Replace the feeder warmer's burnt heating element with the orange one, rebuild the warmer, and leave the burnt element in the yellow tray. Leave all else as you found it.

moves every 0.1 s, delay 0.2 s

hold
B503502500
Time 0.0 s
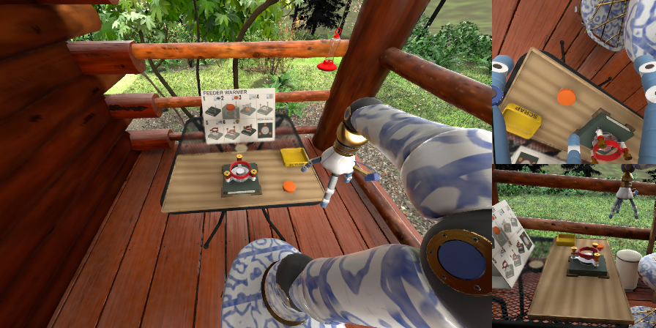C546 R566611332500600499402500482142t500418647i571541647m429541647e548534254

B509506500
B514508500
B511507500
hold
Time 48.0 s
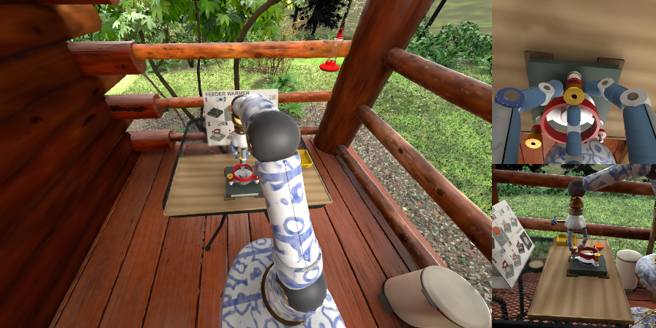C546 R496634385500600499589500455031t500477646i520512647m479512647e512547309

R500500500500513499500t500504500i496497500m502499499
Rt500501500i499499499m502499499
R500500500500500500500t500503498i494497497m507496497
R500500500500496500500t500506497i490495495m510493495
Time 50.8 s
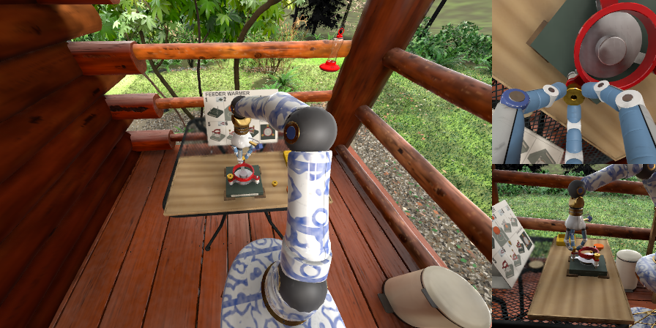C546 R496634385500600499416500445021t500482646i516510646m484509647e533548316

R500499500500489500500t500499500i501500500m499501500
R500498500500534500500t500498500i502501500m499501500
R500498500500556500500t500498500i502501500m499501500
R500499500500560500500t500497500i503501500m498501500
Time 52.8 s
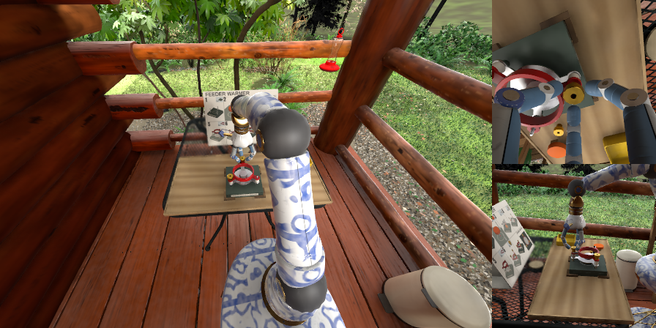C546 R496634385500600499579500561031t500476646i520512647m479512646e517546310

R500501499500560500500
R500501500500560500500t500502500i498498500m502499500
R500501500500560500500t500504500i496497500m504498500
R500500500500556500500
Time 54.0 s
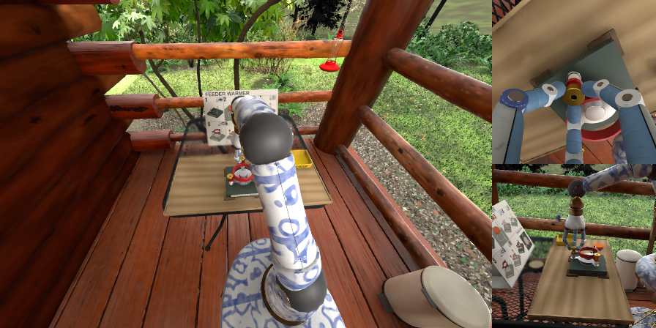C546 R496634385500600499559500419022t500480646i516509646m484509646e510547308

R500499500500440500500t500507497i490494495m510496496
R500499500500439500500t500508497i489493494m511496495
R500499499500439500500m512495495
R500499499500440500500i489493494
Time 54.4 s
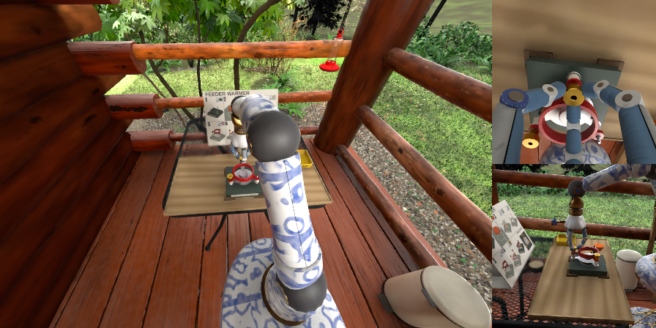C546 R496634385500600499600500491021t500481646i516509646m484509646e515546310

R500499500500440500500
R500499500500440500500t500508496
R501499500500440500500
R501499500500440500500
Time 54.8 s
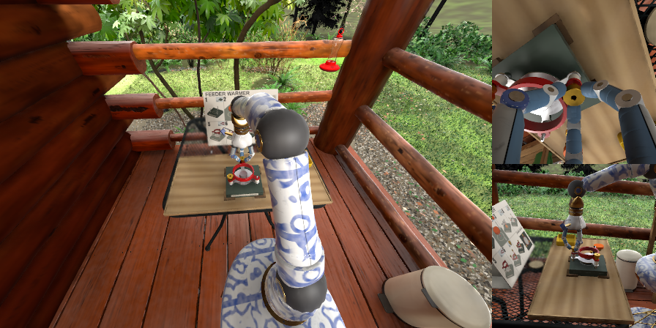C546 R496634385500600499577500564021t500481646i516509646m484509646e518546310

R501499500500439500500
R500499500500439500500
R500499500499440500500
R500499500499440500500
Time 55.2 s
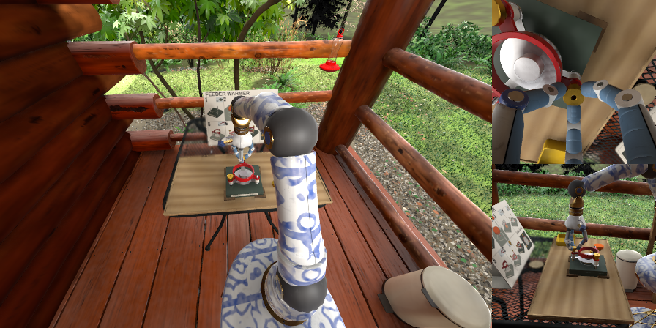C546 R496634385500600500498500600021t500481646i516508646m484509646e522546311

R501499500500440500500
R501499500500440500500
R500499500500440500500
R500499500500439500500
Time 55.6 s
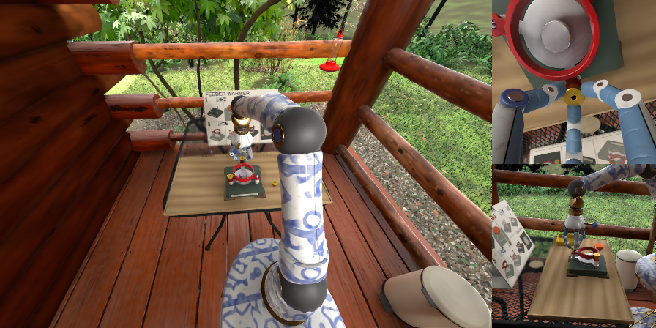C546 R496634385500600499414500552021t500481646i516509646m484509646e527547313

R500500500500439500500e514503505
R500500500500440500500
R501499500500440500500t500506498i491495496m509496496
R500499500500440500500t500502500i497498499m503499499
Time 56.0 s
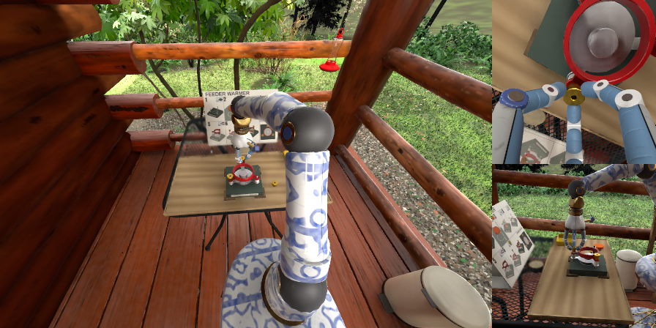C546 R496634385500600499403500475021t500481646i516509646m484509646e531548315

R500499500500448500500t500499500i501500500m499500500
R500499500500489500500t500499500i501500500m499501500
R500499500500534500500t500498500i502501500m499501500
R500498500500556500500t500497500i502501500m499501500
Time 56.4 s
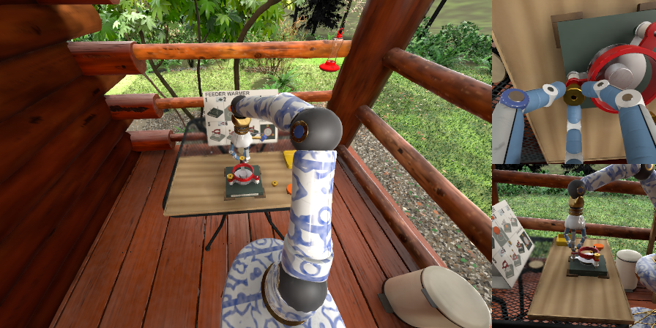C546 R496634385500600499454499411023t500480646i517509647m483509647e536549317

R500499500500561500500t500498499
R500500500500561500500t500500499m499500499
R500499499500560500500i502501500m498501500
R500499500500560500500t500499501m498501500
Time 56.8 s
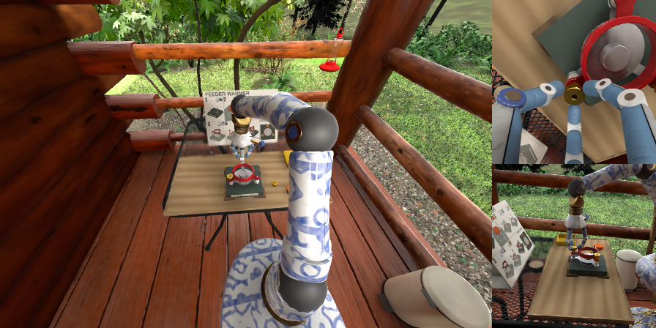C546 R496634385500600499409499458028t500477646i519510647m482511647e532548315

R500500500500560500500i501501500
R500500500500560500500
R500500500500560500500i500501500
R500500500500561500500
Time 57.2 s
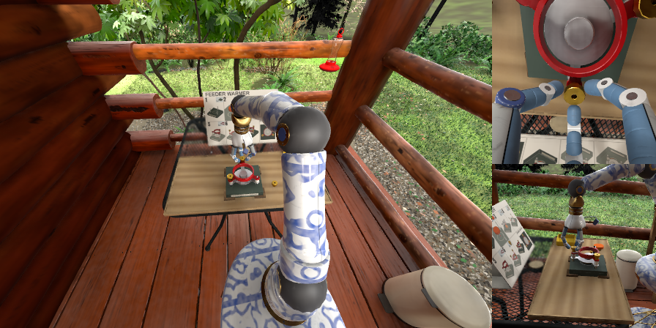C546 R496634385500600499411500545030t500477646i520511647m480512647e527547313

R500500500500561500500
R500499499500560500500t500499500
R500499500500560500500
R500500500500560500500
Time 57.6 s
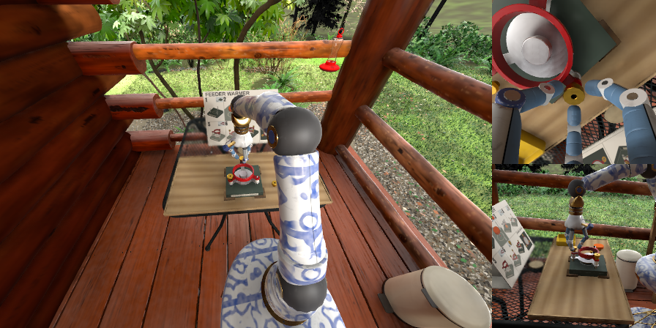C546 R496634385500600499480501598031t500477646i520512647m480512647e522546312

R500500500500560500500
R500500500500560500500
R500500500500560500500
R500500500500560500500
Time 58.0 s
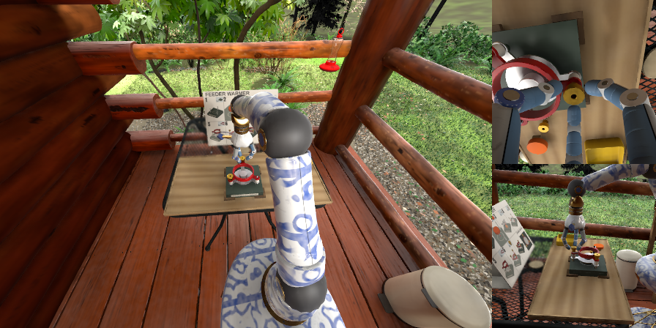C546 R496633385500600499564501577032t500476646i520512647m480512647e518546310

R500500499500560500500
R500501500500560500500
R500501500500560500500t500503500i497498500m502499500
R500501500500561500500t500505500i495497500m504497500
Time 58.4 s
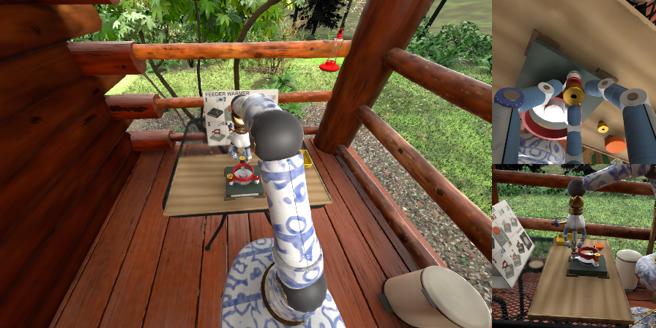C546 R496634385500600499599500488032t500476646i520512647m480512647e513547309

R500500500500556500500
R500500500500535500500t500505500i495497500m504497500e497500499
R500500500500513499500t500505500m501500500
Rt500503498i494497497m505497497
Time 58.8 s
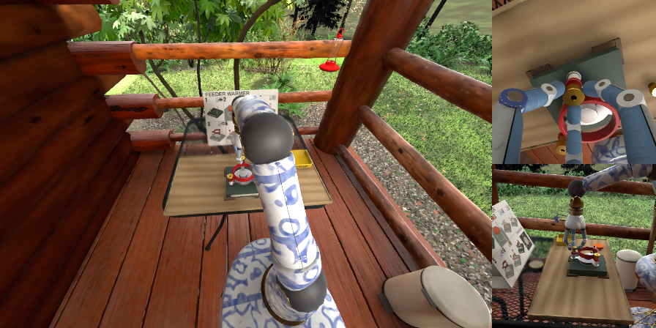C546 R496634385499600499563500422024t500480647i517510647m482510647e510547308

R500500500t500507496i490495494m510494494
R500500500500496500500t500509495i486493492m513491493
R500499500500475500500m512492494
R500499500500452500500
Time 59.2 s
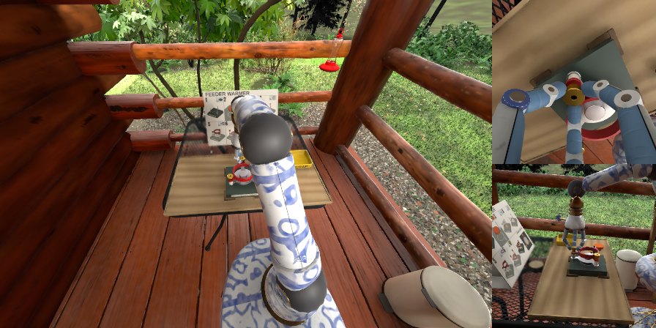C546 R496634385500600499553499415022t500481646i516509647m483510646e510547308

R500499500500442501500i489492494
R500499500500440501500m513494494
R500499499501439500500
R500499499501439500500
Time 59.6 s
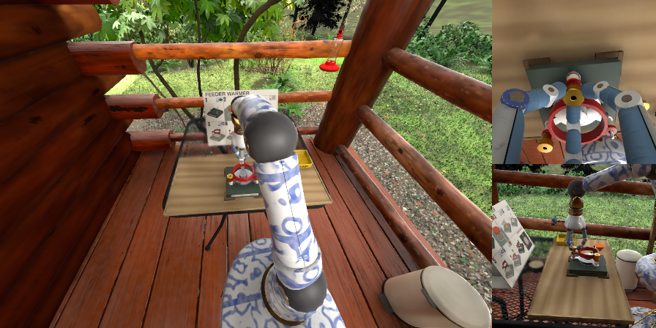C546 R496634385500600499595500469021t500481646i515510646m483509646e514547310

R500499500500440500500
R500499500499440500500
R500499499500440500500
R500499499500440500500
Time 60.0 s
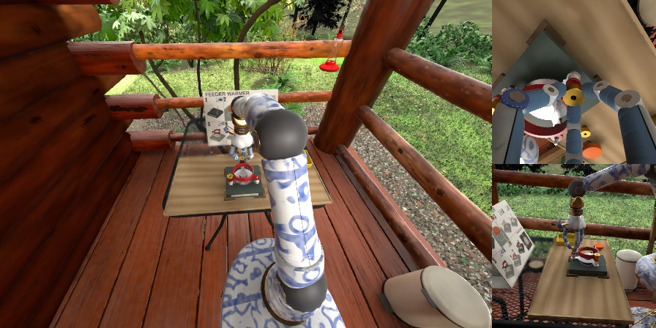C546 R496634385500600500589500546021t500481646i515509647m484509646e517546310

R500499499500440500500
R500499500500439500500
R500499500500439500500
R500499499500440500500
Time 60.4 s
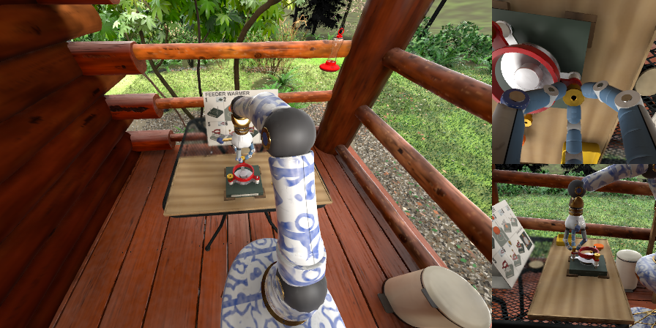C546 R496634385500600499520500598021t500482646i515509647m484509646e521546311

R501499499500440500500
R501499500500440500500
R501499500500440500500
R501499500500440499500
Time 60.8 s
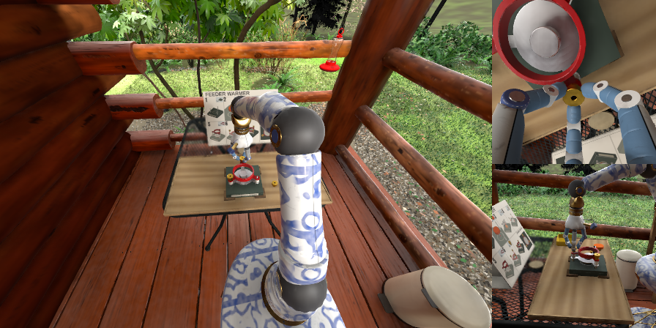C546 R496634385500600500436500577021t500482646i515510647m484509646e525546312

R500499500500440499500e513504506
R501499500500439500500i489491493
R501499500500439500500
R501499500500440500500
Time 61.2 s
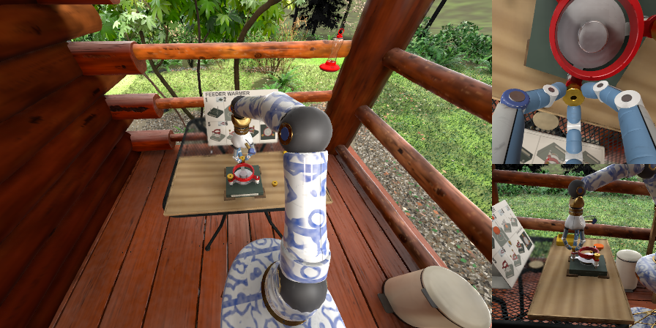C546 R496634385500600499400500498021t500481646i515509647m484509646e530547314

R501499500500440500500
R500500500500440500500
R500499500500440500500
R500498500500444500500
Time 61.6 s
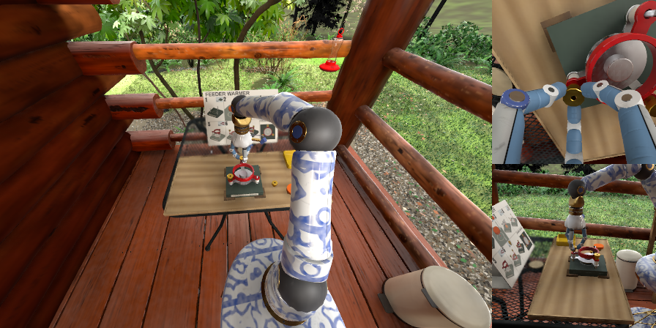C546 R496634385500600499449499414021t500481646i515509646m484510646e536549317

R500498500500465500500
R500499500500487500500
R500499500
hold
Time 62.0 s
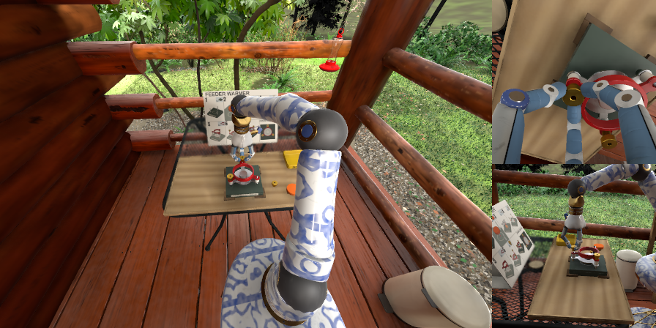C546 R496633385500600499511499401021t500481646i515509646m484510646e539551319

R500498500
R500491500500504500500
R501483501500511500500
R502481506500528500500
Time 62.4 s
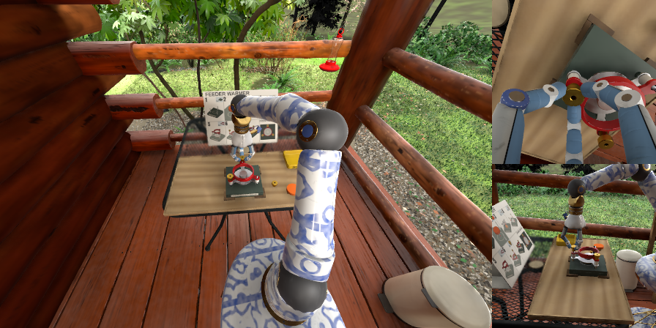C546 R496633385500600499511499401021t500481646i515509646m484509646e539550318

R504483513500544500500
R506491519500552500500
R507498522500553500500
R507506523500553500500
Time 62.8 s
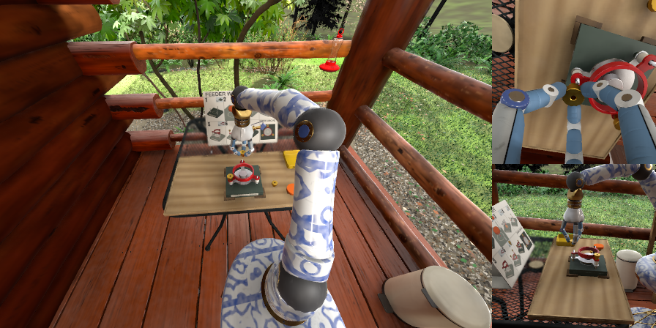C546 R497625389500600499463499407021t500481646i516508646m484509646e535550319

R506510521500553500500
R506515518500553499500
R505518515500553500500i488493494m511493494
R504521512501553500500
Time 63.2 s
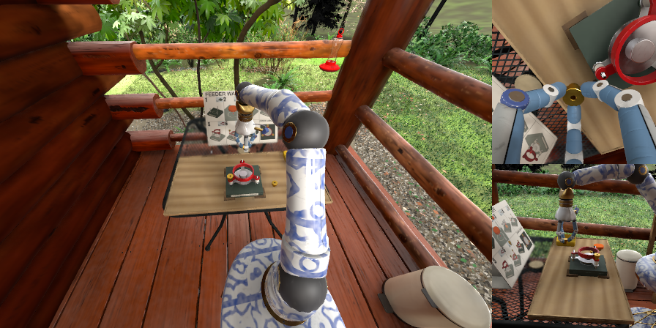C546 R500628398500600499408499461021t500481646i516508646m484509646e531556324

R503522510501553500500
R502523507500553500500
R502524505500553500500
R502524503500553500500
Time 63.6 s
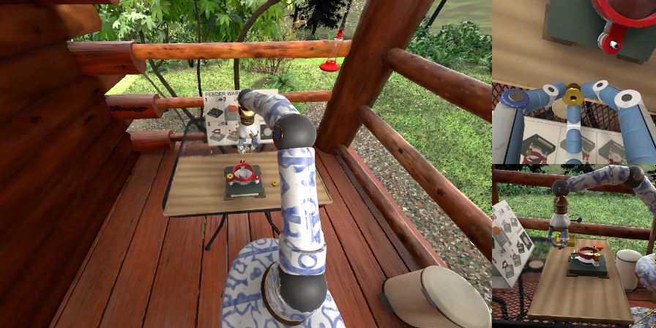C546 R502638403500600499407500538021t500481646i515509646m484509646e527559328

R501525502500551500500
R500523501500544500500
R500520500501534500500
R500514500501519500500
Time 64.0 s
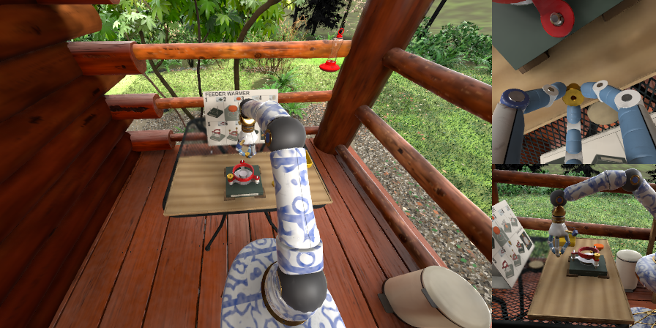C546 R502649404500600499459501591021t500481646i515509646m484509646e523562330

R500508500
R500503500
hold
hold
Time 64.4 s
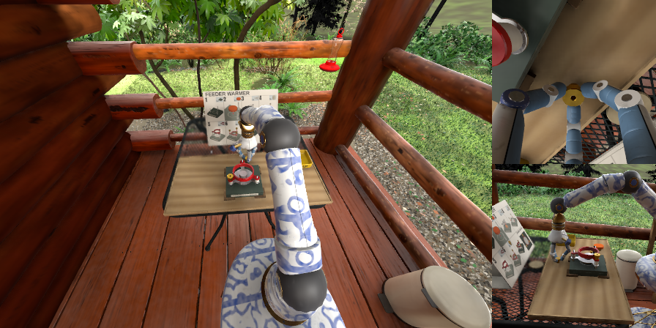C546 R502654404500600499482501598021t500481646i515509646m484509646e522563330

R500500500500500500500
hold
hold
hold
R500500500
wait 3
Rt500507497i492495496m508495496
Rt500502499i498498499m502498499
Rt500499500i501500500m499500500
Rt500499500i501501500m499501500
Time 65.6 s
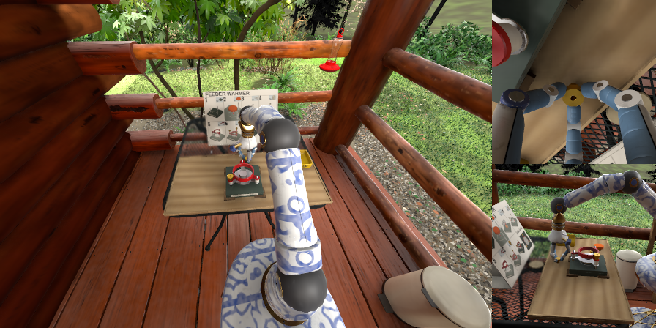C546 R502654404500600500482500598021t500481646i515509646m484509646e522563330

Rt500498500i501501500m499501500
Rt500497500i502501500m498501500
Rt500496500i503502500m497502500
Rt500498500
Rt500499500i503502500
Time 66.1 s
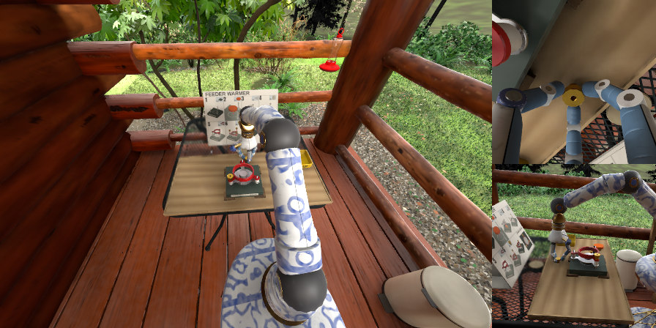C546 R502654404500600500482500598027t500478646i518510647m481511646e522563330

Rt500499500
R500497500i502501500m499501500
R500490500
R500481499500505500500t500497500i503501500m497502500
R498471495499523500500
